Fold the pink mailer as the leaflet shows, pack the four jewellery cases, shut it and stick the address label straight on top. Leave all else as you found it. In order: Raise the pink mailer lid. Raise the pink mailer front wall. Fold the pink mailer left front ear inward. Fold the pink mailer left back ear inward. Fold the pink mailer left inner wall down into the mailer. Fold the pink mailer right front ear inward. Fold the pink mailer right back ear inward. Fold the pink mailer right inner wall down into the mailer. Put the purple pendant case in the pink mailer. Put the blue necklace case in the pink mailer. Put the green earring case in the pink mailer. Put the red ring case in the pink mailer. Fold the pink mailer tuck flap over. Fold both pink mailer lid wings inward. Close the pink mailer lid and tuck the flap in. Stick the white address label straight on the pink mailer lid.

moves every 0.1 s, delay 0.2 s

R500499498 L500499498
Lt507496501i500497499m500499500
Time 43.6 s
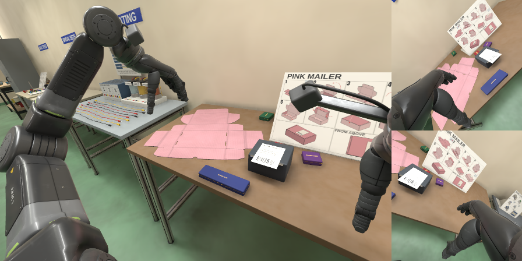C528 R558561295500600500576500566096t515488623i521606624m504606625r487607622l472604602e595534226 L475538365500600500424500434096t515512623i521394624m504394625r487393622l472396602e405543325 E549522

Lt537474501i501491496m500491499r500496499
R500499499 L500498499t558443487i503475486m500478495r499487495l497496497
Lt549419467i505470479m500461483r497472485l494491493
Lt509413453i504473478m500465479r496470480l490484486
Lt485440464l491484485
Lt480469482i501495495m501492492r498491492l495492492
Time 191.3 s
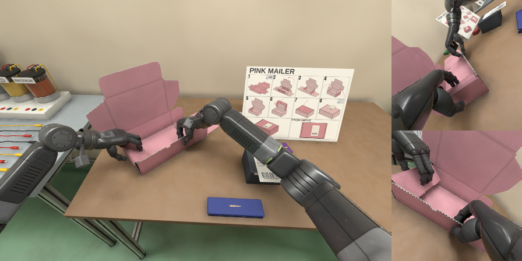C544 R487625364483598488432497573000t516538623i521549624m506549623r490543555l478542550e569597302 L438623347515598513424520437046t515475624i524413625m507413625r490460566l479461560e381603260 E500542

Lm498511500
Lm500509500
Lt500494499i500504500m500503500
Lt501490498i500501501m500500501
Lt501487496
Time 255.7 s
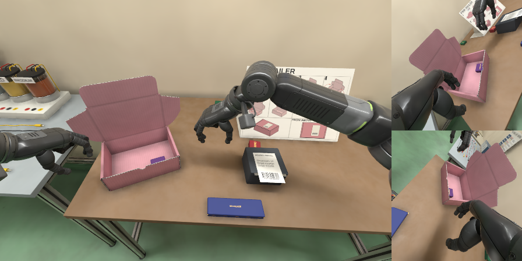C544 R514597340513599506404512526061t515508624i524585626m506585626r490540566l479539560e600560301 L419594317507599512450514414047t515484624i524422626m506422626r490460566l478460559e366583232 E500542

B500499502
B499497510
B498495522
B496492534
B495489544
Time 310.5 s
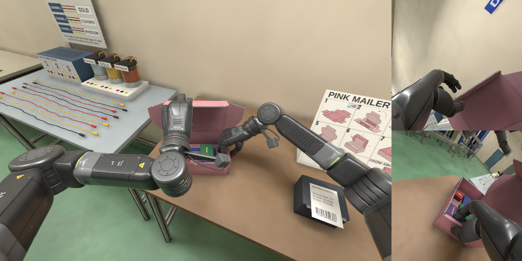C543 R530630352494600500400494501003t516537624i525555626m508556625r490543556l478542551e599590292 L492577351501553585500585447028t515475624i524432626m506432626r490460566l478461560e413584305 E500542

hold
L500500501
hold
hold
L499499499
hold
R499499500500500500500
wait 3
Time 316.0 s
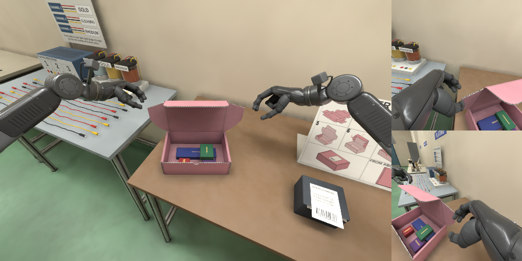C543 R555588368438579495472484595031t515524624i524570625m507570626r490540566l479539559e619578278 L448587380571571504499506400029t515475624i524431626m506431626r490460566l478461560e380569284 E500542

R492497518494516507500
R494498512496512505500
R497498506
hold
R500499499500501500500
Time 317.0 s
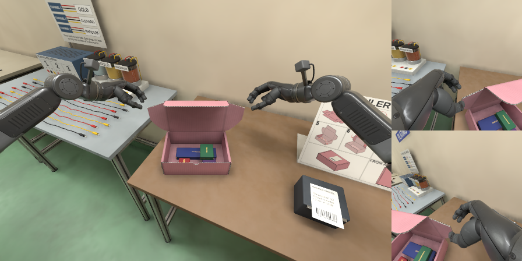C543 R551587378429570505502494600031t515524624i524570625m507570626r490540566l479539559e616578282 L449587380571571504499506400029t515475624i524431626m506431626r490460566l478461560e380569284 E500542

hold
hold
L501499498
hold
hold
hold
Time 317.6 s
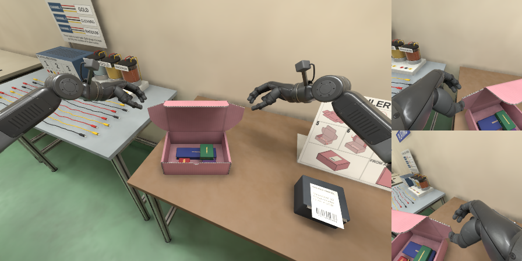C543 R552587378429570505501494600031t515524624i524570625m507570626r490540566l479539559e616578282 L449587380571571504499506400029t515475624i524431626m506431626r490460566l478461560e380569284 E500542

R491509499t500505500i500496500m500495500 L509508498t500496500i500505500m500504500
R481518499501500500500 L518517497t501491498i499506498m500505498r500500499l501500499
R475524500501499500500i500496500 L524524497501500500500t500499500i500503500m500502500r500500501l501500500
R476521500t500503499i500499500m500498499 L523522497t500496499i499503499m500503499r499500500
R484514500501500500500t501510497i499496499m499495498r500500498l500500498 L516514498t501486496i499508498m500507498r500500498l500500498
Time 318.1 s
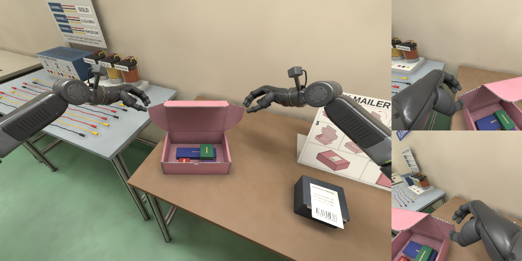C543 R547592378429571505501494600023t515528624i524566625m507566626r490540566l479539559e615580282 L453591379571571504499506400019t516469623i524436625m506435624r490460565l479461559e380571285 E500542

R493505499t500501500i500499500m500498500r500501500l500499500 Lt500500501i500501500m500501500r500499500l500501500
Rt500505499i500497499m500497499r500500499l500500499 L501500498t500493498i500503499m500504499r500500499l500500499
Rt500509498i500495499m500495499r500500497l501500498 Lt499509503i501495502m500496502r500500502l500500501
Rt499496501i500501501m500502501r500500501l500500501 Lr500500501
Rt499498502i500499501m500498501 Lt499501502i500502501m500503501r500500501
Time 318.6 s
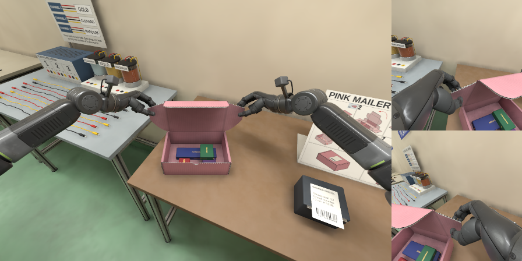C543 R542597378429570506501493600013t516534623i524563624m506562624r490540565l479539558e613583283 L458596379571571504499507400009t516463622i523440624m506439624r490460565l479461558e382574286 E500542

Rt499497502i500498501m500497501l500500502 Lt500496500i500505500m500505500
Rt500502501i500496500 Lt500494500i500506500m500505500
Rt500504500i500495500m500495500 Lt500495500i500505500m500505500
Rt500505500i500495500m500495500 Lt500496500i500506500m500505500
Rt500505500i500495500m500495500 Lt500495500i500506500m500505500
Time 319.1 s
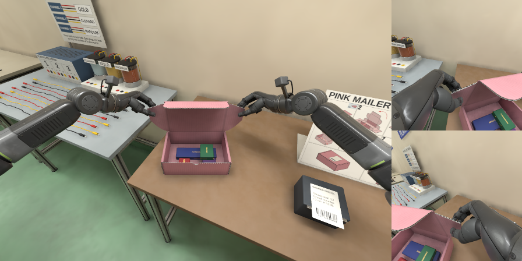C543 R542597378429570506501493600009t515535624i524559625m506558625r490540566l479539560e613583283 L458597379571571504499507400008t515464624i524442626m506442625r490460566l478461559e382574286 E500542

Rt500504500i500495500m500495500 Lt500495500i500505500m500505500
Rt500499500i500495500m500500499 Lt500497499i499502499m500501499
Rt501506498i500498499m500497498 Lt501492497i499504498m500503498r500500498l501500499
Rt501512496i499497498m499495497r500500497l500500498 Lt502486494i498506497m499505496r500500497l501500497
Rt502516494i498496497m499493497l501500497 Lt502485494i498507497m499506496r500500497
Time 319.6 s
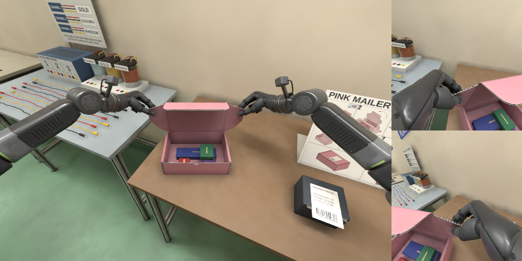C543 R542597378429570506501493600001t515537625i524553626m506554625r490540566l479539560e613583283 L458596379571571504499507400000t515462625i524447626m506446626r490460566l478461559e382574286 E500542

Rr500500497 Li498508497m499507497r500500497l501500497
R500499497500503500500i499494498r500500497l501501497 L499499497500496500500r500500497
R500499494500510501500m500492497r500500497e507496494 L500499495500489499500r500500497l500500498
R500500491500515501500r500500497l500500498 L500499492500485499500r500500497l500500498
R499500490500517501500t501513495r500500497l500500498 L501500490500483499500
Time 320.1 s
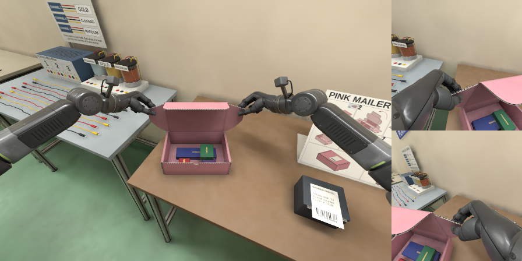C543 R542597378429570508504493600000t515540624i524553625m506554625r490540562l479539556e613583283 L458597378571571507502507400000t515460624i524447626m506446625r490460561l479461555e382573285 E500542

R498500490500517501500 L502500490500483499500m500508496r500499497l500499498
R496500489500517502500m499492496r500501497l500501498 L503500490500483499500
R495500489500517502500 L504500489500483498500
R494499488500517502500 L506499488500483498500i499506498r500499499l500499499e503508501
R493499488500517502500t503514495i499497498m499490495r500501499l500501499 L508499488500483498500
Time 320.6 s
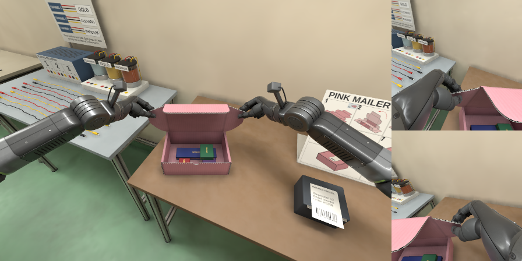C543 R541597375433569528532493594000t514540624i524552625m507554626r490541558l479540553e616584279 L459597375567570527531507405000t514460624i523448625m507445626r490459557l479460552e380575282 E500542

R490499488500516502500 L510499488500484499500
R487500488500516502500 L513500488500484498500m499511495r499499499l500499499
R486500488500516502500t505512496i499496499m498488494r499501499l500501499 L515500488500484498500
R484500489500515502500e481511513 L516500488500486498500t505488496i498507497r499499499
R484500490500512501500i498493498m499489495e480509515 L516500490500488499500
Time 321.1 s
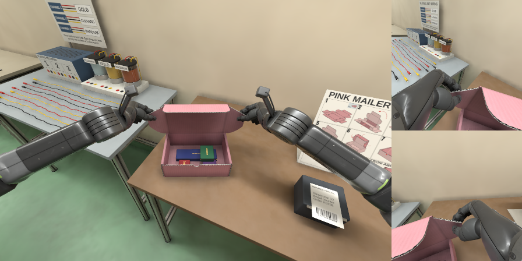C543 R539597370443567547558493581000t513542623i524554625m507555626r490542556l478541551e612590280 L460597371558568546557506418000t513458623i524447626m507445626r490458556l478458551e382579283 E500542

R484500492499511501500e479509515 L516500492500489499500
R485501493499511501500i498491497m500492496r500501500 L517501492500489499500i497510496m499507497r500499500
R483501494499511501500 L518501493499489499500
R480502495499511501500 L521501495499489499500
R479501496499509501500t501513495i498492497m499494497 L522501497499491500500t501486495m499504497
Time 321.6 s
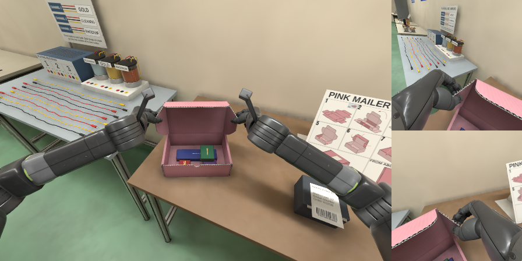C543 R534597367453566559575495566000t516540624i524555626m506552625r490543556l478542551e603595286 L466597367547566558574506433000t516460624i524444626m507448625r490457556l478458551e391585290 E500542

R480501499 L521501498
R484504497502500500500 L519504496502501500500e511504506
R488509491508498500500 L515508490508503500500t497487495e501508497
R491514484513497500500t496513495i499486495 L511513484513504500500e495513490
R492516482515496500500 L510515482515504500500t495488496e494517486
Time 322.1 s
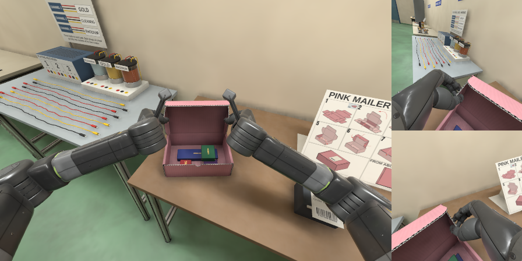C543 R529597366461565565583494556003t519539624i523560627m505554626r490543556l478542551e593599292 L471597367540565565582506444001t519460624i524441627m506447625r490457556l478458551e402588297 E500542

R493517484515496500500t494512496 L509517483515504500500e495518485
R492517485515496500500 L509517485516504500500e496518485
R492518486515496500500 L509519486515505500500e497517486
R492518487515496500500 L509519487515505500500t494488496m500506498e498517486
R493519488516495499500t493512495m500493496 L508520488515504500500e499516487
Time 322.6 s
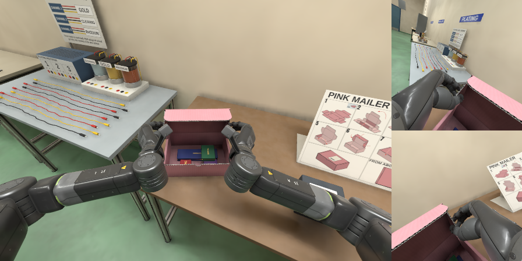C543 R528603359462544582584478550003t519540624i524562627m505553626r490543556l478542551e596606283 L471602359539544581583522448001t519460624i524440627m506446625r490457556l478458551e399595291 E500542

R494520489516495499500 L506521489515504500500e500518485
R496520490515496499500t492512495 L505522490515504501500t493488495e501521481
R497520491515496499500 L503522491515504501500e501521480
R497517493512496499500 L502519493512504501500
hold
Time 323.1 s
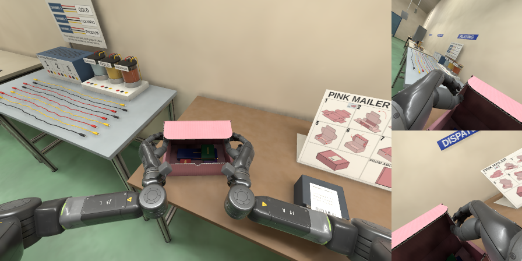C543 R529610354462520590583465543002t518540624i524561627m506553625r490543556l478542551e598613274 L471609354539520590582536456002t518460624i524440627m506446625r490457556l478458551e398604283 E500542

R495504500502497499500 L503506500501503502500
R495502501
Rt493511496m500494498
Lt494490496i498512496m500503498
Rt494509497i498487496m501495498 L502504500t498497499i499504499m500501500
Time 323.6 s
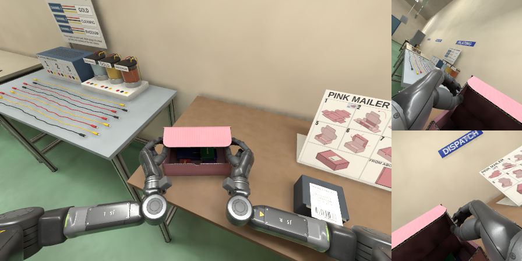C543 R529613352461511591582461540002t517540624i524560627m506553625r490543556l478542551e599614270 L470612352540511591582540459002t518461625i524441627m506447625r490457556l478458551e398608280 E500542

Rt494508497i498488496m501496498 L501504500t500501500i500499500m500499500
R495501501t495508497m500497498 Lt500501500i500499500m500499500
Rt495508497i498489497m500497499 L501502500t500502500i500499500m500499500
Ri498490497 Lt500502500i499501499m500498499
Rt496507498 L501500498t499505500i499497499m500494500r500501501l500501501
Rl501500501 L501500495t498511500i499492499m500489500r500500503
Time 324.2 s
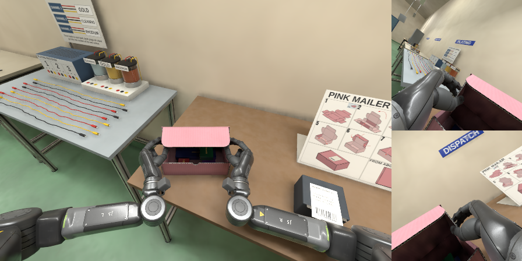C543 R529613352460511591582460541002t517539624i524559627m507554626r490543556l478542551e599614270 L471612352542512590581540457009t518464625i525435628m506444626r490457556l478458551e398607279 E500542

L501499491t498515500i499488497m500485500r500502506l501502505
Ri499491497r500500501l501499501 L501498487t498517500i499486496m500483500r500501503l501501504
Rm499498499 L500496483500500500500t499516500i499485496m500484500r500502506l501501506
L500496481i500493500
L498495482499501501500i501499502r500501504l501501503
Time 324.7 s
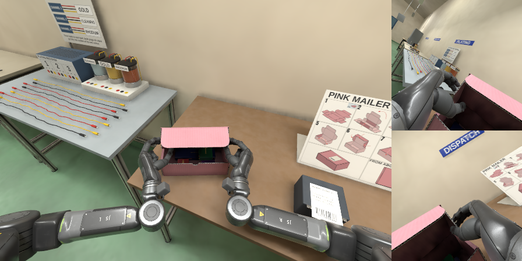C543 R528613352459511591582460542003t516538625i524559627m507553626r490543557l478542551e599614270 L471612348542513590581540456044t516481625i523420624m506425626r490459561l478460555e397608278 E500542

L491488489496504506500r500500502e481485496
L482480496493507511500l500500501e467468496
L476474501491509514500i500501500e459457494
L476474501490510515500t499500500e460453489
L477474501490510515500
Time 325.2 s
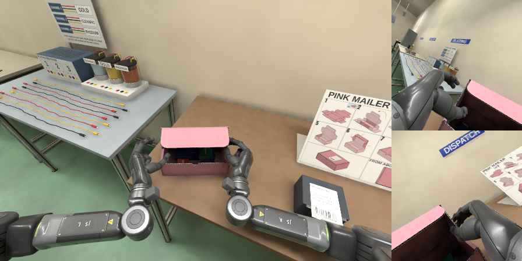C543 R528613352459512591582460542002t516538625i525559627m506553625r490543557l479541552e599614270 L467606342546523586573545449058t516490625i524416625m506417626r490460566l479461559e389603275 E500542

L478473501490510515500
L479475502489510515500
L483476502490510515500
L490479503490510515500
L497482504490510515500
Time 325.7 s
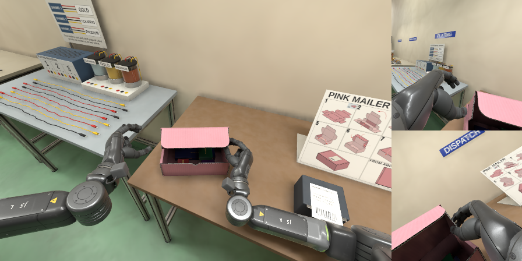C543 R528613352459512591582460542002t516538625i525559627m506553625r490543557l479541552e599614270 L457596342550547573553550431057t515490625i524417625m506417626r490460566l478461560e372580267 E500542

L507485506489510515500
L515489507490510515500
L523493508490510515500
L528496509490510515500e517487536
L532496509489510515500e523483542
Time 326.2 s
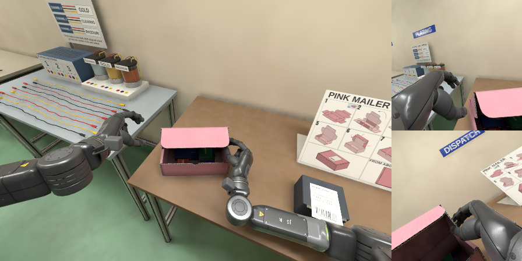C543 R528613352459512591582460542002t516538625i525559627m506553625r490543557l479541552e599614271 L458589344545572552525546415057t515490625i524417625m506417626r490460566l478461560e369567267 E500542

L533496510489510515500
L533497509490510515500
L533497509490509515500
L533497509490509515500
L534497509490510515500
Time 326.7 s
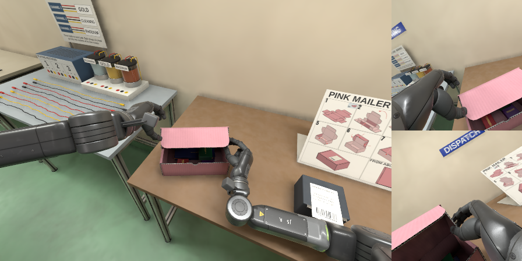C543 R528613352459512591582460542002t516538625i525559627m506553625r490543557l479541552e599614270 L473588348531590531499533406057t515490625i524417625m506417626r490460566l478461560e379559286 E500542

L534497509490510515500e541478532
L534497509490510515500e542477529
L533497509490510515500e543480526
L533499509490510515500e547483523
L534498509490510515500
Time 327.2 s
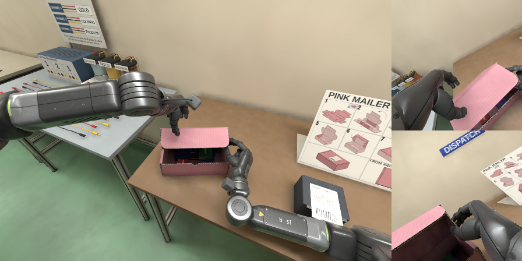C543 R528613352459512591582460542002t517538625i525559627m506552625r490543557l479541552e599614270 L488587351510599511476513404057t515490625i524417625m506417626r490460566l478461560e398550302 E500542

L531499508491509514500
L521498505494506509500
hold
hold
hold
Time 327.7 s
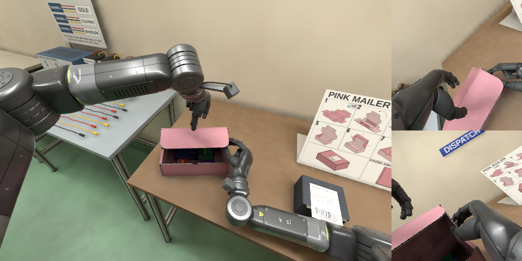C543 R528613352459512590582461542002t517538625i525559626m506552625r490543557l479541552e598614270 L501587354489599497463493408057t515490625i524417625m506417626r490460566l478461560e420543311 E500542

hold
hold
L499499500
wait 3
L495510494506499498500
L491521488512498495500
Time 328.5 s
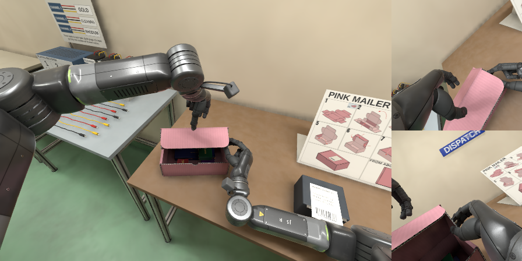C543 R528613352459512591582460542002t517538625i525559627m506552625r490543557l479541552e598614270 L501587355489599497463493408057t515490625i524417625m506417626r490460566l478461560e421543311 E500542

L490523486514502493500
L493516488514507493500
L495511490513510494500
L496509491511511495500e476512490
L497506494507507497500
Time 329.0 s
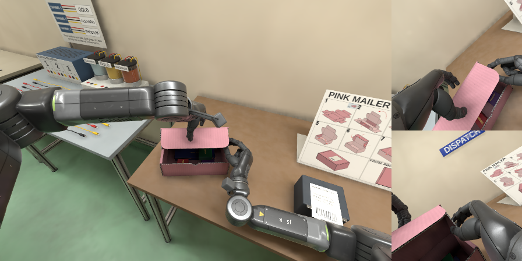C543 R528613352459512591582460542002t517538625i525559627m506552625r490543557l479541552e599614270 L498595351498599517459514410057t515489625i524417625m506417626r490460566l478461560e411549309 E500542

Lt500500499
hold
Li500503500
hold
R500499499t498504499i499495499m501500500 Li501504500
R501500499t500501500i500500501m500501500
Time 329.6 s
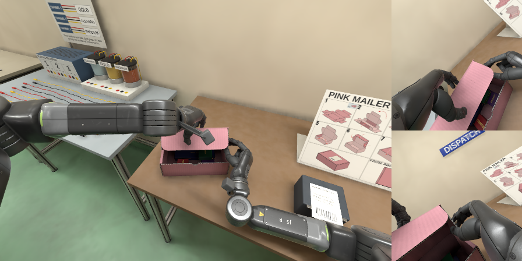C543 R528614352459512591582460542002t516538625i525559626m506552625r490543557l479541552e599614270 L498597350504597525453523415059t515490624i523415625m506417626r490460566l478461560e405552306 E500542

R501500498t500499500i500501500
Rt500499499i500502499m499502500 Lt500499501i500504501
R501499498t499498499i500502499m500503500 Li500505501
Rt499498500i500503500m500503500 Li500504500
R500498495t499492500i499507500m500510500r500499502l500499502
R500498491t498487499i499510499m500514500r500498506l501497503 Lt500498500
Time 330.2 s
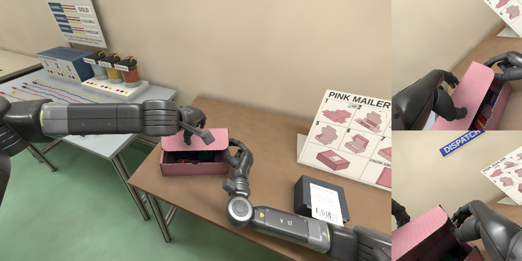C543 R528614351459512590581460542007t517535625i525561626m506554625r490543557l479541552e599614270 L498597350504597525453523415058t515490625i524417626m506417626r490460566l478461560e405552306 E500542

R500497487t499485499i499513499m500518500l500498505e504499497
R500496484i500508499r500500504e505499496
R500496481t500495500i500504500r500500502l500500502e504500494 L499502498502502499500
R500497480t500499500r500500502l501500502e504501492 L498506495506505496500i499503500
R503497481500500499500 L497509492508507495500
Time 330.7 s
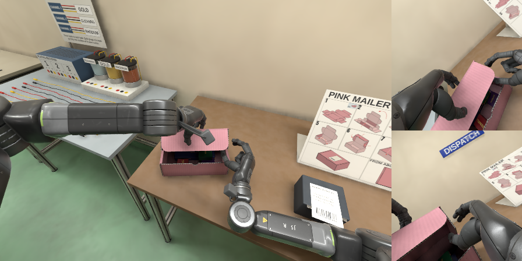C543 R529613347459512590581460542040t515519624i524575625m506574625r490541563l478539556e600614268 L498597350503597524453523415057t515490625i524417626m506417626r490460566l478461560e405552306 E500542

R507496484499501498500r500500502 L496509492509508495500
R511497486499501498500r500499501l500500501 L497508494508507495500t500499499
R512498487499501498500r500499501 L497508495507507495500
R513498489499502496500 L497508496507508494500t499499499
R512496492498503494500 L497507497507508494500
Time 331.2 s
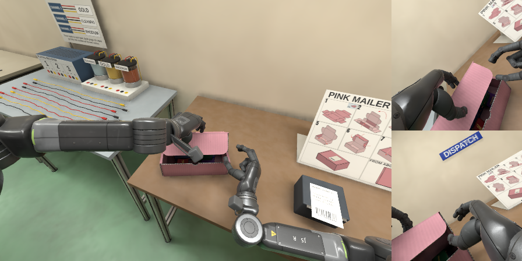C543 R531612339460514591581459542042t515518624i524575626m506576625r490541565l479539559e604613264 L497601348513593535446536424056t516489625i523417626m506417626r490460566l478461560e399559303 E500542

R511496495497504492500 L497507497507509494500t498499500i501503499
R510495496497504492500 L496507497506509495500
R513495496496505490500 L496508497507510494500t497500500
R516493497495507487500e508491502 L496508498508512492500
R517492498494508484500e507491504 L496509498508513491500i500502500
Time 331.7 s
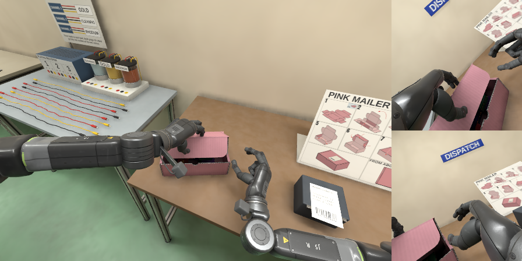C543 R537611335466522592578452540042t515518624i524575626m506576625r490540566l479539559e608611261 L497604346527587542441549436056t517489624i524417625m506417626r490460566l478461560e392567297 E500542

R517491498494508484500e506491504 L496509498507514491500t497500501
R517492498494508484500 L496508499506511493500t496500501
R518492499494509483500
R518492499494509483500 Li500502501
R518492499494509484500
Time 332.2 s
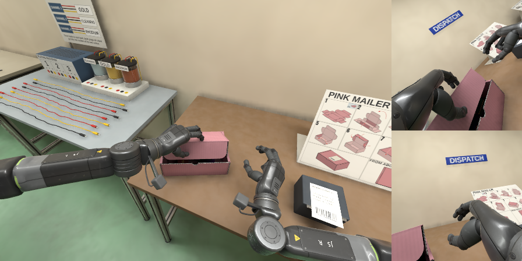C543 R546608334485537592569438536042t515518624i524575626m506576625r490540566l479539559e612607262 L496608345546577544437563455056t516489625i524417625m506417626r490460566l478461560e385576288 E500542

R518493499493508484500e502498498
R517492500493508483500e501502495 Lt497500499
R514494500495507487500e500504494 Lt498501500m500501500
R507496500498504493500 Lt500496499m500503499r500500499l500500499
Lt500493499i500504499m500505499r500500497l501500497
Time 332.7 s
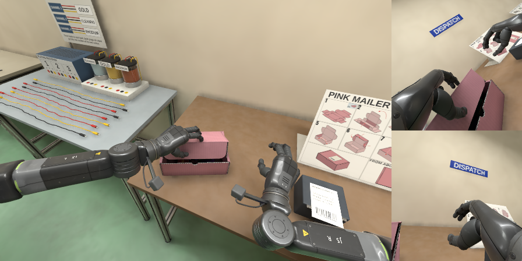C543 R556605333510548587554424535042t515518624i524575626m506576625r490540566l479539559e614605262 L496608345548576544437565456057t515489625i524417626m506417626r490460566l478461560e384578287 E500542

Lm500503499
R500500500 Li500505500m500503500r500500497l501499497
L500501500500501500500t499498500i500504500m500501500r500500497
L500506499502505498500t499499500r500499498
L498512497503508496500t499500500i500503500r500499500
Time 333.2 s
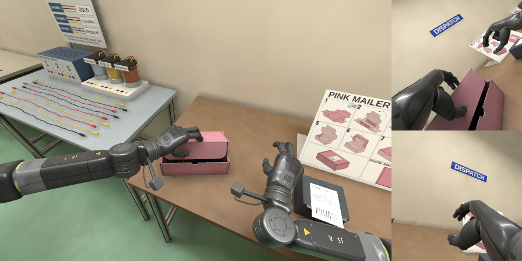C543 R559604333517549586551421535042t515518624i524575626m506576625r490540566l479539559e614605261 L496608345548576544437565456051t516486624i524418625m506422625r490460563l479461556e384578287 E500542

L497516495503508496500m500499500l500500501
L498516495502506497500t498500500r500500502
L499511496498501500500l500501502
L499505497494496504500
L499501497492493506500r500500501
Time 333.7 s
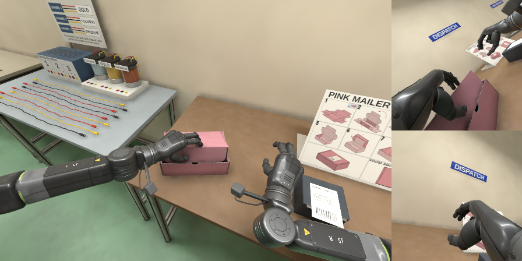C543 R559604333516549586551421535042t515518624i524575626m506576625r490540566l479539559e614605261 L496613344555572541437569464051t517486624i524418626m506422625r490459562l479460556e384585283 E500542

L499501497492492507500l500500501
L499502496492492507500t500503501i499500500m500495501r500500502l500500502e504476514
L499502496492492507500r500500502
L499501497494495505500t500502500
Lm500499500
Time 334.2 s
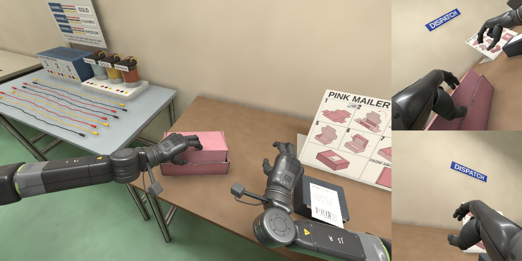C543 R559604333516549586551421535042t515518624i524575626m506576625r490540566l479539559e614605261 L495615342545581537436558450054t515487624i524417626m506421625r490459564l478461558e384576288 E500542

Li500503500
L499499500500500500500i500504500
hold
Li500505500
L500500500i500505500
hold
Li499505500
L499501498498498502500i499506500
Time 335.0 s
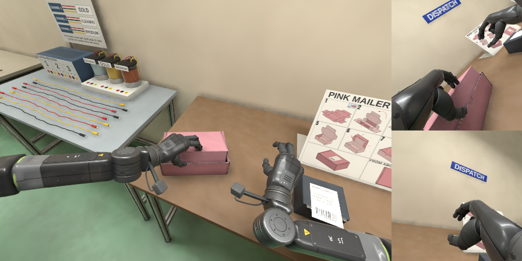C543 R559604333516549586551421535042t515518624i524575626m506576625r490540566l479539559e614605261 L495615341540585535436553445058t515489624i524415625m506417626r490459566l478461559e385573290 E500542

L498503497494495505500
L498504496492493506500
L499504496492492507500
L499505495492493507500
L499504496493493507500i500504499
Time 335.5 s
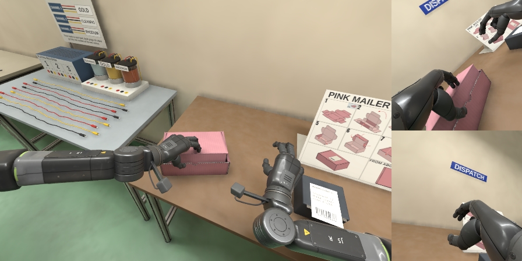C543 R559604333516549586551421535042t515518624i524575626m506576625r490540566l479539559e614605261 L494616340534588532437547438057t515489624i523418626m506417626r490459566l478461559e387570292 E500542

L499508496492491507500
L500511496491489508500
L500514497493492507500i500502500
L500514499497496504500e510502507
L499513499
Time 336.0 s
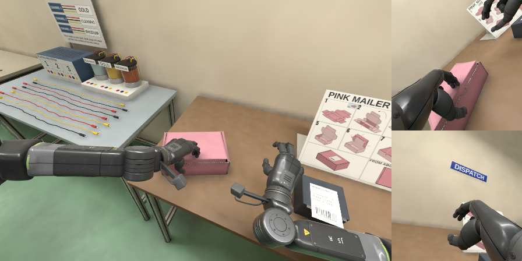C543 R559604333516549586551421535042t515518624i524575626m506576625r490540566l479539559e614605261 L493621338517596522444528422056t515489624i524419625m506417626r490459566l478461559e393566298 E500542

L499510499i500499501
L499505500i500497501m500501500
Li500497500
Li500497500m500502500
Li500498500
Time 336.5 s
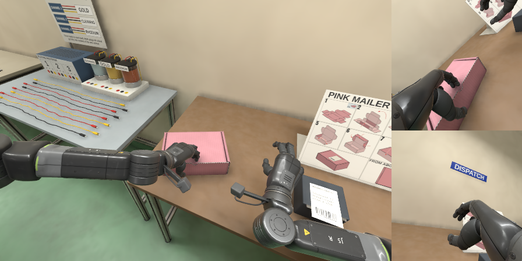C543 R559604333516549586551421535042t515518624i524575626m506576625r490540566l479539559e614605261 L493625338515596522445527421057t515489624i524419626m506416625r490459566l478461559e395568299 E500542

Lm500502500
Rt500503500i500496500m500496500 Lm500502501
Rt500509500i500490500m500491500
Rt500505500i500497500m500498500
Rt500499500i500498500m500499500 Lm499503501
Rt500502500i500496500m500496500
